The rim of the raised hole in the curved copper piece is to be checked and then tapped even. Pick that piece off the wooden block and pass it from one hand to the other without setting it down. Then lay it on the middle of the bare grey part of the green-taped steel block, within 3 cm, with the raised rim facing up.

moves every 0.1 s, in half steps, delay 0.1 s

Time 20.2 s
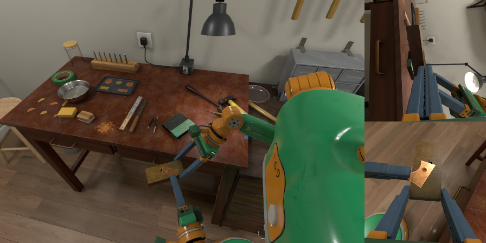C547 R492644335438576481471500596052e576613336 L488638326471500596501400500000e538617236

hold
L500492496
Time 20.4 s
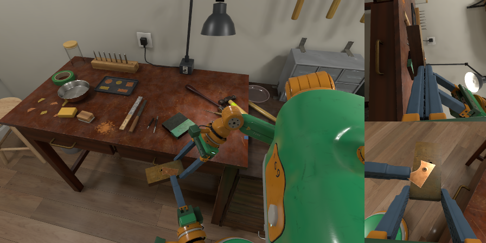C547 R492644335438576481471500596052e576613336 L488638326471500596501400500000e538617236

R502500501 L501484494
R504500516500508500500 L502478492500502500500
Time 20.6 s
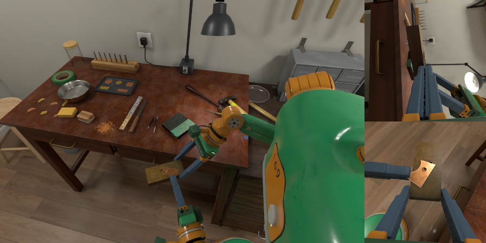C547 R492644335438576481471500596052e576613336 L488638326471500596501400500000e538617235

R508498533500518500500 L504476493500504500500
R514498550502526501500 L505480496502510501500
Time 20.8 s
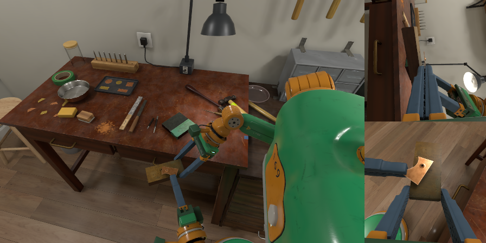C547 R492644336438576482473501596052e577613336 L488635325471500596501400500000e538617233

R519498565502534501500 L505486496503514499500
R526500569500538500500 L505490496501518498500
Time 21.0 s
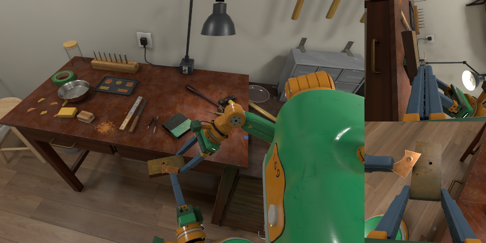C547 R493643341436576488482500598052e578612336 L488633325474500597501400500000e536617231

R531500570501538498500 L504490498500520500500
R537502567503538499500e515496472 L504492498502520501500
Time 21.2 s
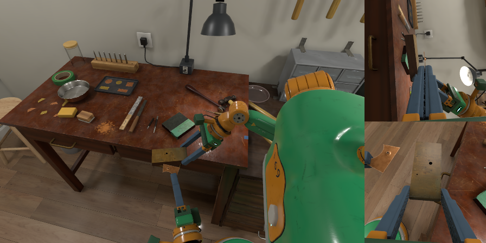C547 R496643349435576497496501600052e581612334 L489632325481500598500400500000e533617230

R542504562502540501500 L504496498500520500500
R548506559500540500500 L505496499500522500500
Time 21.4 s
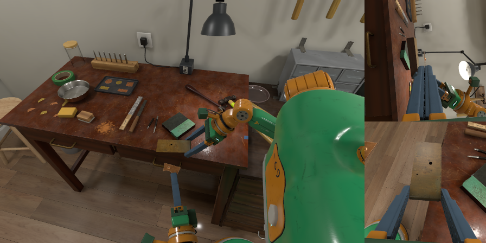C547 R500644356436576506509501600052e583611332 L489632325488500599501400500000e529616229

R553506555501538498500 L505498499500522500500
R559508549501538498500 L505498499501522498500
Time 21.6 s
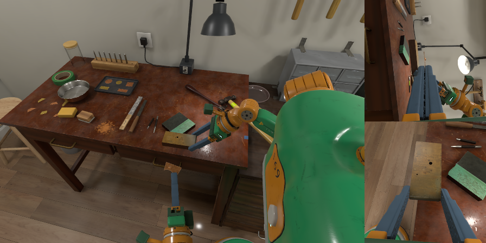C547 R505644363437576515524501597052e585610328 L490631325496500600501400500000e525616229

R563512543501538498500 L505498499501522498500
R566516535500534500500 L504500498500522500500
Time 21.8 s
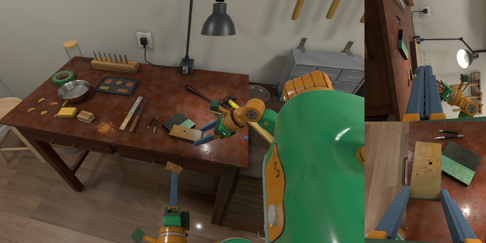C547 R511645368440577523537500593052e587609324 L490631325505500600500400500000e521615230

R565518527500532500500 L504500498500522500500
R566522519501528498500 L505500499500518500500
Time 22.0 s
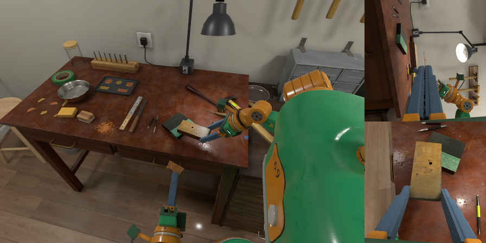C547 R518647372443577531548501587052e589607319 L491631325513499599500400499000e517614232

R563526512501522498500 L505500499500514500500
R555530505 L504500498499508502500
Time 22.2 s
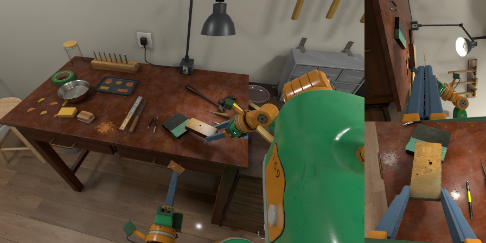C547 R525649374447577537557500582052e591605315 L491631325520499598500400499000e514613234

R545532499500504500500
R534530497
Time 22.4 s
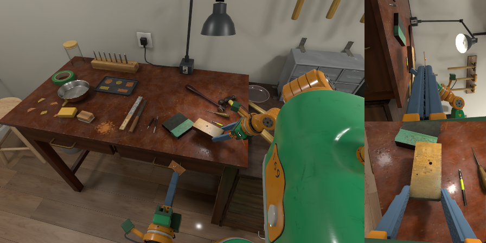C547 R531652375449576539561500579052e593602312 L492631325524500597500400500000e512612235

R523528497
R513524498
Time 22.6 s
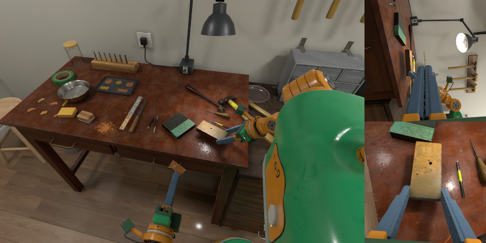C547 R534655375449576540562500579052e595600311 L492631325524500597500400500000e512612235

R507518497
R502510497
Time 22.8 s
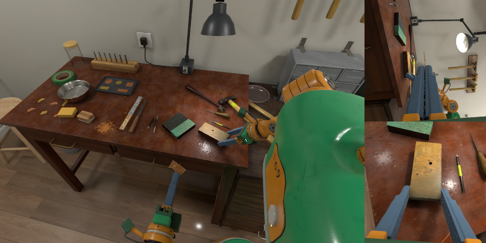C547 R536658375449576540562500579052e595599311 L492631325524500597500400500000e512612235

hold
hold
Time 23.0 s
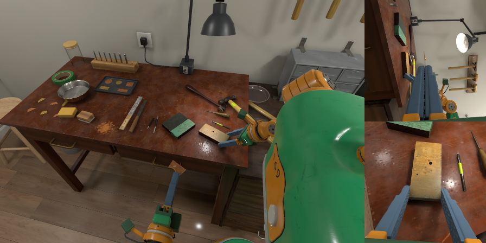C547 R536660375449577540562500579052e595600311 L492631325524500597500400500000e512612235

R501500498500500500514
hold
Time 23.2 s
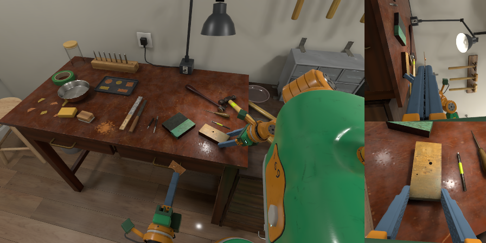C547 R536660375449576540562500579052e595600311 L492631325524500597500400500000e512612235

hold
hold
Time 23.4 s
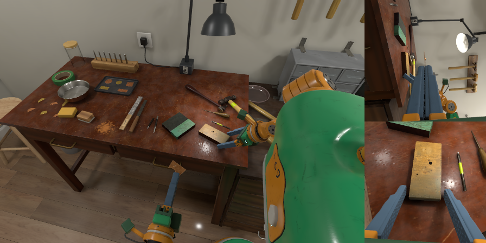C547 R536660375449577540562500579066e595600311 L492631325524500597500400500000e512612235

R500496500
R498478499
R494458499500498500500
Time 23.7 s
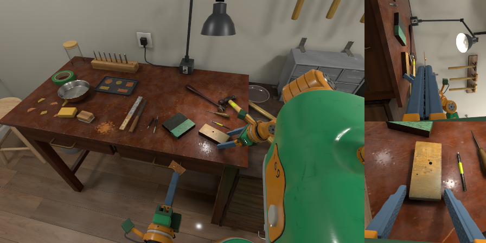C547 R536659375449577540562500579066e595600311 L492631325524500597500400500000e512612235

R485446498500490500500
R475444495500480500500e516494528
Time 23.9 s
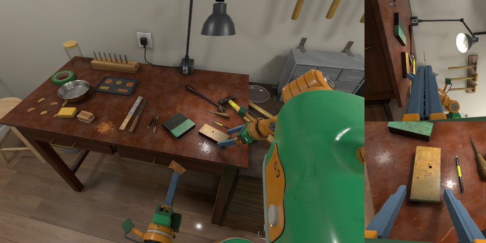C547 R536655375449577539561500579066e595599311 L492631325524500597500400500000e512612235

R469448489501470503500e509498531 L500500500
R468456483501464503500e504506533
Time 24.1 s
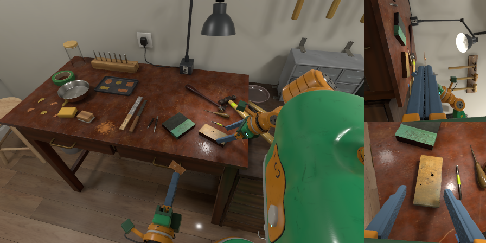C547 R533649374447577536556500583066e597598314 L492631325524500597500400500000e512612235

R467464480501460503500e498512534
R468468479501460503500e500510539
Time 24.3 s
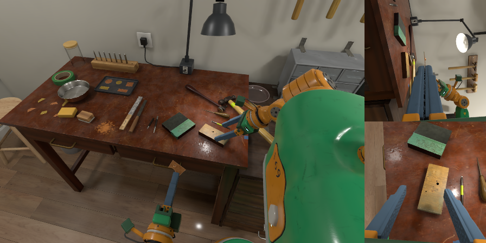C547 R530644373442577529545500589066e597599317 L492631325524500597500400500000e512612235

R469472477500462504500
R469474474500462504500
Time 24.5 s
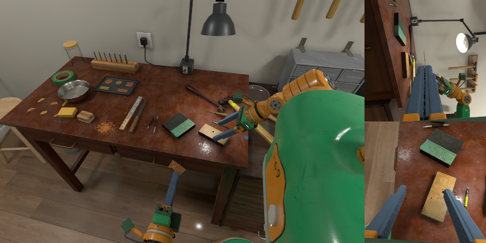C547 R526641371438576520531501595066e597600321 L492631325524500597500400500000e512612235

R468476472501462503500
R469478470501462503500
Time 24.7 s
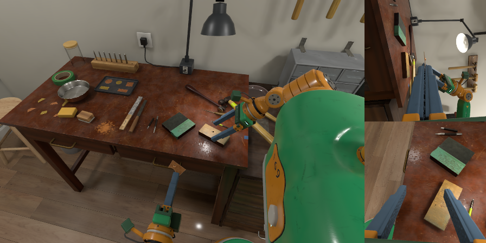C547 R523638369435575511518501598066e598599327 L492631325524500597500400500000e512612235

R468480467500462504500
R471480464498462503500
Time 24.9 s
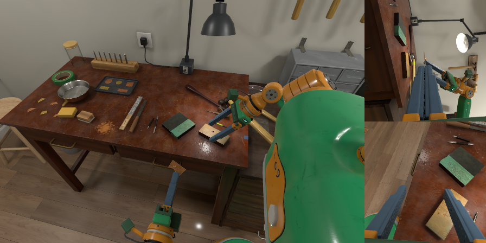C547 R519636366434575502504501600066e598599333 L492631325524500597500400500000e512612235

R470482461499462502500
R470482461501462503500
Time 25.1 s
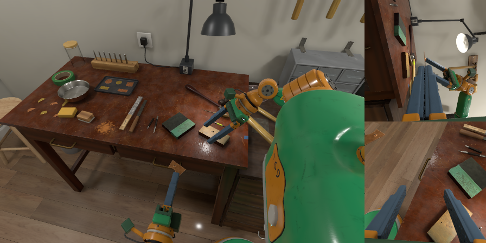C547 R516634362434574492490502599066e597599339 L492631325524500597500400500000e512612235

R470484461500462504500
R469486458500462504500
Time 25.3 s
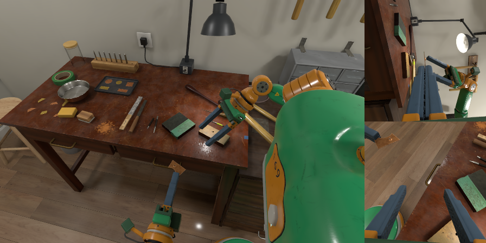C547 R512632358435574483476501597066e594599345 L492631325524500597500400500000e512612235

R468486455500462504500
R469486451498462503500
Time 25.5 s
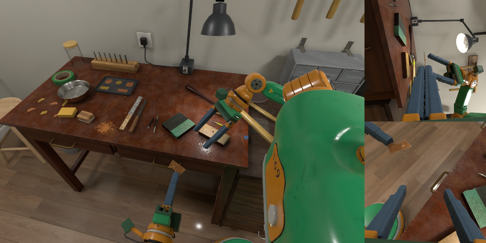C547 R509630354437573473462501593066e591599350 L492631325524500597500400500000e512612235

R468488448498462503500e458490554
R468488448500462504500
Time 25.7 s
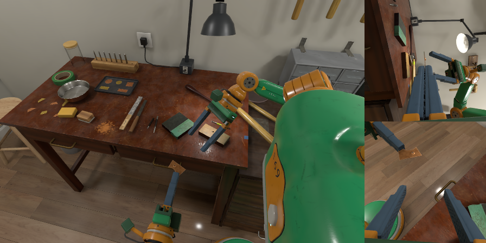C547 R505629349441573464449501586066e587598356 L492631325524500597500400500000e512612235

R467490445500464504500
R467492445498466503500
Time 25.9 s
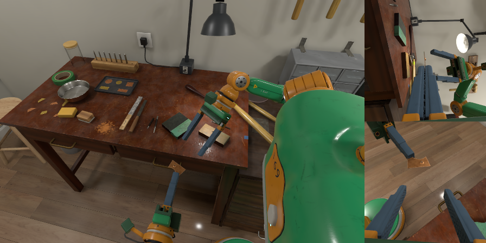C547 R501628344446572456437501578066e582597362 L492631325524500597500400500000e512612235

R468494448499470502500
R471498452499476502500
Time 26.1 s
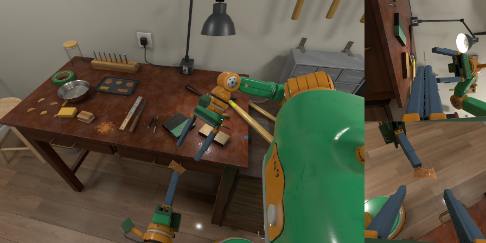C547 R497627338452572449428501569066e576596366 L492631325524500597500400500000e512612235

R476502458
R480504467498496503500
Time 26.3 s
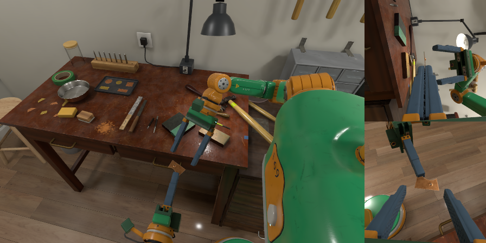C547 R494627333457572445422501562066e569595369 L492632325524500597500400500000e512612235

R487502478
hold
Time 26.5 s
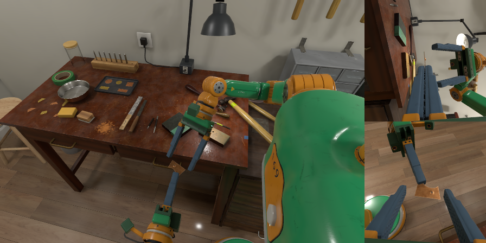C547 R492628330458571444420500561066e566597369 L492632325524500597500400500000e512612235

hold
hold
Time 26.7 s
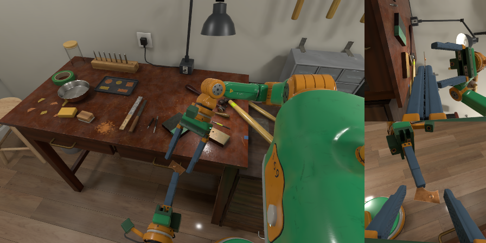C547 R491628329457571444420500561066e566597369 L492631325524500597500400500000e512612235

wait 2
R502498497
R503498495
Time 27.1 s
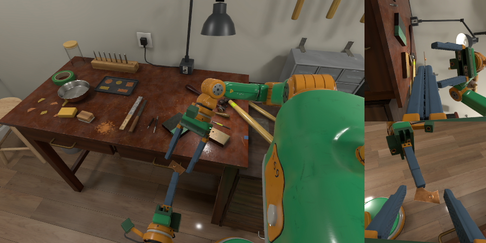C547 R491628329457571444420500561066e566597369 L492631325524500597500400500000e512612235

hold
hold
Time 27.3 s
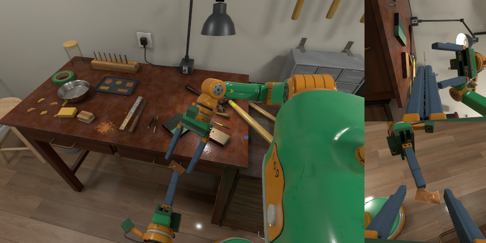C547 R491628328457571444421500561066e566597369 L492631325524500597500400500000e512612235

R501500498
R501500498502500501497
R496506500502500501496
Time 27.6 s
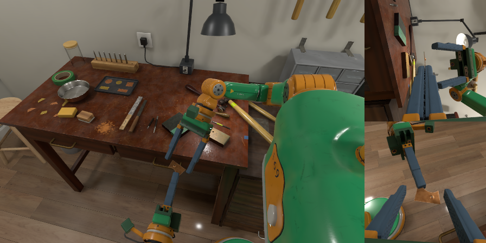C547 R491628329457571444421500561066e566597369 L492631325524500597500400500000e512612235

R492512502
R493516500500500500497
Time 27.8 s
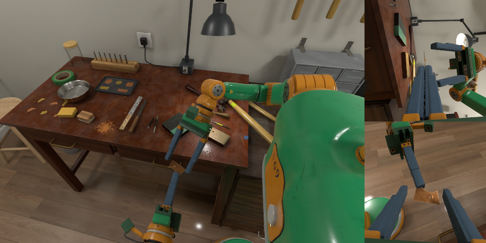C547 R490629329457571444420500561062e566597369 L492631325524500597500400500000e512612235

R498516499
R501514498
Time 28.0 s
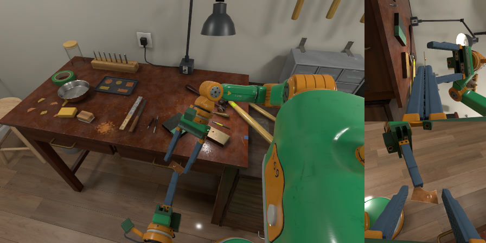C547 R490630329457571444420500561059e565598368 L492632325524500597500400500000e512612235

R501510498
R501506498
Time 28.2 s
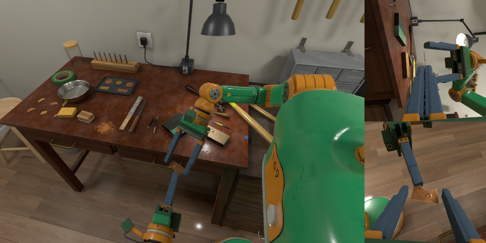C547 R490632329457571444420500561059e565599368 L492631325524500597500400500000e512612235

hold
hold
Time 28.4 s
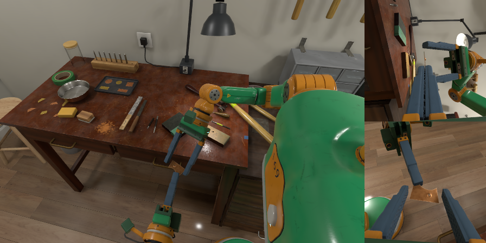C547 R489632329457571444420500561059e565599367 L492631325524500597500400500000e512612235

R501498498500500500497
R501498498500500500496
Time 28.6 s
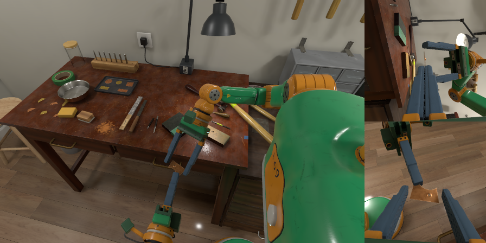C547 R489632329457571444420500561059e565599367 L492631325524500597500400500000e512612235

hold
R502500497500500500497
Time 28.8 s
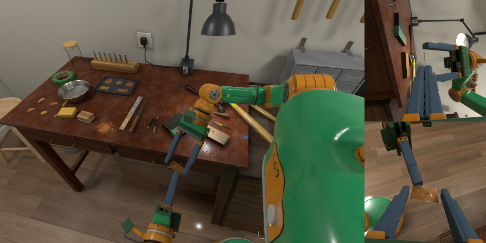C547 R489632329457571444420500561055e565599367 L492631325524500597500400500000e512612235

hold
R501500498502500501497
